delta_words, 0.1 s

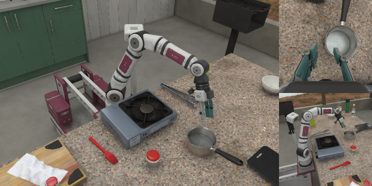R 344 826 866, 22 90 -37, -72 -10 -68, 45. Camera 1719, 1 62 78, 100 -2 0

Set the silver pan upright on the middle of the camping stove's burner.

R right 2 down 9 near 5
